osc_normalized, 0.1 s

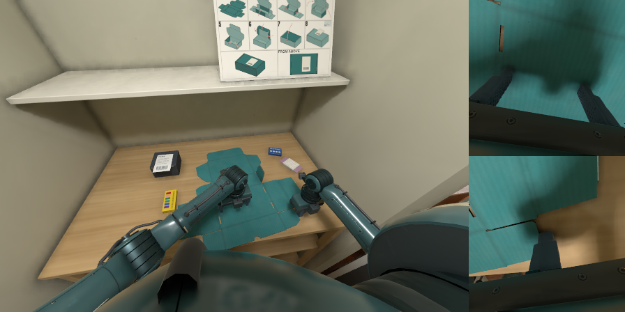R 338 -346 13, -1 0 -100, 3 -100 0, 0. L 431 -97 15, 9 1 -100, 5 -100 0, 99. Base. Head -14 43. Camera 107 -18 607, 71 -17 -68, -24 -97 0

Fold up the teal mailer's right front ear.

[-0.001, 0.008, 0.032, 0.000, 0.000, 0.000, 1.00, 0.000, 0.000, 0.000, 0.000, 0.000, 0.000, -0.82, 0.000, 0.000, 0.000, 0.000, 0.000]
